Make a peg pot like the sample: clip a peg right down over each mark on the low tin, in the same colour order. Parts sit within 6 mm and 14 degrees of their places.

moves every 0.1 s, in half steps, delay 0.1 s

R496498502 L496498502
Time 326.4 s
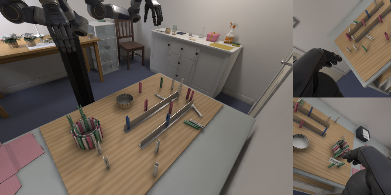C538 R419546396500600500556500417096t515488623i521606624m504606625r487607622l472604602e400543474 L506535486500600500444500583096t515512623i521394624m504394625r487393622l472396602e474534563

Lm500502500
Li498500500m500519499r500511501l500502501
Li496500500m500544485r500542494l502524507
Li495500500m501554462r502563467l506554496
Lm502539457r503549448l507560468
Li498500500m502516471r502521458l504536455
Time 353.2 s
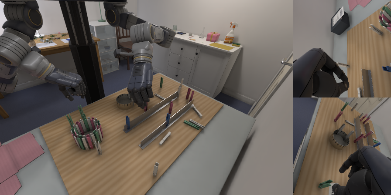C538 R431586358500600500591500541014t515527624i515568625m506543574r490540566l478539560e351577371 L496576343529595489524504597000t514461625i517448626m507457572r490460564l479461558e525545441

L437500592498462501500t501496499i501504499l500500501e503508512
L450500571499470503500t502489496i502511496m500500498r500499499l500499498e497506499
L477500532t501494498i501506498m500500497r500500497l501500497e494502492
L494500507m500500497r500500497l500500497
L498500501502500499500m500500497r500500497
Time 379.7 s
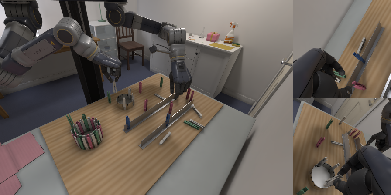C538 R466577378504600502594496534000t517536624i516556625m507545563r490543556l478542551e372562359 L533586369500600500480500598014t515474624i515432625m506457574r490460566l479460559e531544472

R497502499499476498500 L498536501499498498500
R499516498500482500500 L496544502
R500530500t500515495 L496542502t500496500i500504500
R497538503 L498532501t500495500i500505500
R496542502 L498520501t500495500i500505500e497506499
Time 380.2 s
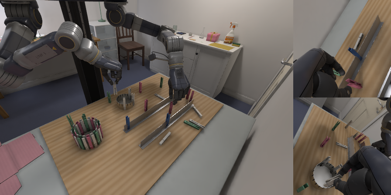C538 R467580378504600502589495545000t517536624i516556625m507545563r490543556l478542551e373563360 L533595369500600500479500598013t515473624i516433626m506457574r490460566l479460559e529549473

R496544500 L496508502t500496500i500505500
R496544500 Lt500496500i500505500
R496544502 Lt499496500i500506500
R498540501 Lt500495500i501506500
R498530501 Lt500497499i500504499
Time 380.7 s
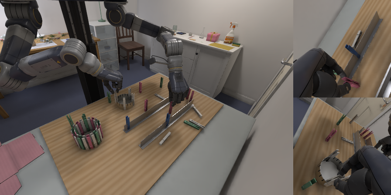C538 R466593378504600502589495545000t516536624i516555625m507545563r490543556l478542551e370570364 L533598369501600500479500598003t515466625i516441626m506457574r490460566l479460559e529550473

R498520501t500511496i502488495e494504502 Lt501491496i501509496m500500498r500500498l500500499
R498510501t500504499i501496499 L498486501t502484494i503515494m500500497r500500497l500500497
R496504502t500499500i500501500 L498470501t502483494i503516494m500500497r500500497
R496502502t500498500i500501500 L496450500498506501500m500500497r500500497l501500498
Rt500497500i499502500 L494436501498512501500i502514494m500500497r500500497l501499498
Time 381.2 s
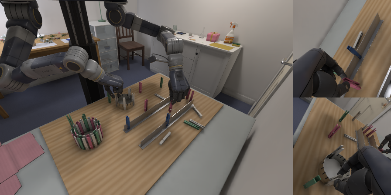C538 R466598378504600502589495545002t516535624i516558626m507545563r490543556l478542551e369571365 L533595369501600500479500598000t516463623i517445625m506457572r490460563l479460557e529549473

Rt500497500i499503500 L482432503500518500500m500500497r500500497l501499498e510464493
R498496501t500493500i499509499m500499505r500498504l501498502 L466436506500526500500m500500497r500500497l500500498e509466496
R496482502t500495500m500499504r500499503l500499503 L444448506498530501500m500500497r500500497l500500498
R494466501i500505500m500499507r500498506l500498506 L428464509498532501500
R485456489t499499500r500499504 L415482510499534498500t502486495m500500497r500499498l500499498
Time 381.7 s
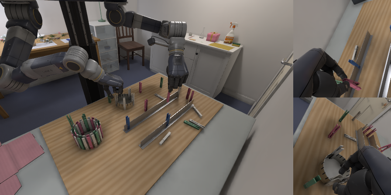C538 R466597378504600502589495545012t516528624i515565625m507544566r490542559l478540553e369571365 L526579369500600499499501600000t516462623i517446624m506456567r490460559l479460553e531542473

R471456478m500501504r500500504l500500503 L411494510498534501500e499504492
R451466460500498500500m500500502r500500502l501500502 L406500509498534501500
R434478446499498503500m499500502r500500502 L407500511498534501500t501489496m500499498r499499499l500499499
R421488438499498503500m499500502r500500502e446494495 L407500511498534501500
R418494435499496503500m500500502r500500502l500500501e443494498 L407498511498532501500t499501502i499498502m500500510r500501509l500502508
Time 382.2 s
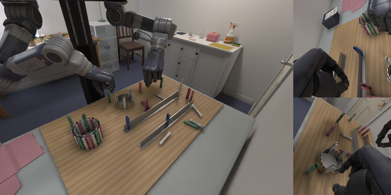C538 R454587368503600501589496546014t515527624i515567625m506544572r490541564l479539559e359568362 L499577372500600497534503594000t516459622i517449623m506456563r490459557l478458551e531544470

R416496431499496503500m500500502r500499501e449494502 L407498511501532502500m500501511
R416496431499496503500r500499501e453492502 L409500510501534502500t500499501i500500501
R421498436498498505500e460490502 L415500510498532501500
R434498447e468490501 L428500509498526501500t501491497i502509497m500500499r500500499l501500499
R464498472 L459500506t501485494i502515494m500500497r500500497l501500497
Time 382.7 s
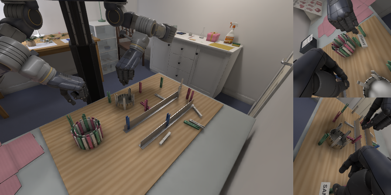C538 R434586351501600500588499548014t515527624i515567625m506543574r490540566l478539559e348567363 L477577374498600496559504581000t515460624i516447625m506457574r490460566l478461559e530545463

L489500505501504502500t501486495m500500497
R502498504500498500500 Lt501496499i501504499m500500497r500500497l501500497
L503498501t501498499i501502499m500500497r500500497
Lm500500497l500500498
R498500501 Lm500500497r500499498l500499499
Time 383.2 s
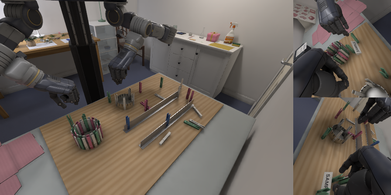C538 R430586347501600500587499549014t515527624i515567625m506543574r490540566l478539559e346566363 L472577375497600497564504577000t515459624i517447625m506456569r490460561l479460555e530545460

Lm500500499
R496498502 L495500504r499499500
R485498491 L469516520502506499500t500501500i499499500m500500502r499500501l500500501
R472498479498500501500 L439532537503510497500t500509501i499491501m500500505r500500503l500501503
R476500484 L426540545502512495500t500514500i498486500m500500503r500500504l500501504
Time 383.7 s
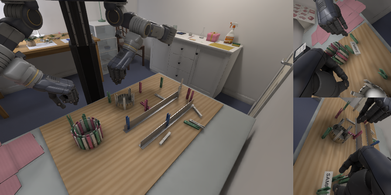C538 R428586346501600500587499549014t515527624i515567625m506543574r490540566l478539559e345566363 L470578377497600497565504576000t515459624i517447625m506456568r490459560l479460554e530546460

R490500496 L426538545503514497500t500513500i499487500m500500502l500501504e492512482
L452524529m500500502r500500502l500500502e496502484
L483508511502502499500r500500502l500500501e499500492
Lm500500502
hold
